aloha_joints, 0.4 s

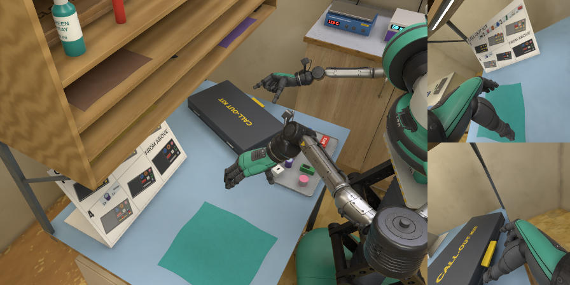R joints -34 40 25 102 87 -16 28, 427 -463 887, 66 57 -49, 65 -76 0, 70, tips 15 -12 123, 16 102 125, 6 43 74, -10 40 66, -21 38 60. L joints 98 46 -100 117 54 -73 79, 489 99 1021, 0 0 -100, -100 0 0, 96, tips 15 12 123, 21 -106 124, 4 -106 125, -13 -107 122, -28 -104 102. Torso joints 320. Base. Camera 536 775 1846, 6 -70 -71, -100 -8 0
[1.712, 0.805, -1.744, 2.044, 0.938, -1.269, 1.374, 1.00, 0.015, 0.012, 0.123, 0.021, -0.106, 0.124, 0.004, -0.106, 0.125, -0.013, -0.107, 0.122, -0.028, -0.104, 0.102, -0.590, 0.690, 0.440, 1.778, 1.526, -0.275, 0.482, 0.73, 0.015, -0.012, 0.123, 0.016, 0.102, 0.125, 0.006, 0.043, 0.074, -0.010, 0.040, 0.066, -0.021, 0.038, 0.060, 0.320, 0.000, 0.000, 0.000]

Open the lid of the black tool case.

[1.710, 0.805, -1.745, 2.043, 0.937, -1.268, 1.375, 1.00, 0.015, 0.012, 0.123, 0.021, -0.106, 0.124, 0.004, -0.106, 0.125, -0.013, -0.107, 0.122, -0.028, -0.104, 0.102, -0.522, 0.686, 0.344, 1.732, 1.447, -0.223, 0.532, 0.73, 0.015, -0.012, 0.123, 0.016, 0.106, 0.124, 0.007, 0.043, 0.074, -0.010, 0.041, 0.066, -0.021, 0.039, 0.060, 0.321, 0.000, 0.000, 0.000]
